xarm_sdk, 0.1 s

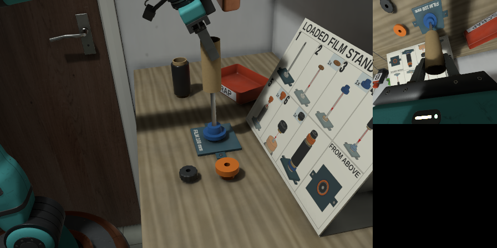R 580 -55 1103, 38 -4 -92, 11 99 0, 43. Camera 384 -800 1391, 14 84 -53, 97 -21 -8
arm.set_servo_cartesian([580.2, -55.5, 1103.2, 179.8, 22.5, 173.6])
arm.set_gripper_position(331)

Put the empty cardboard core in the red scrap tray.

arm.set_servo_cartesian([584.9, -48.5, 1150.1, 179.8, 22.5, 174.6])
arm.set_gripper_position(301)
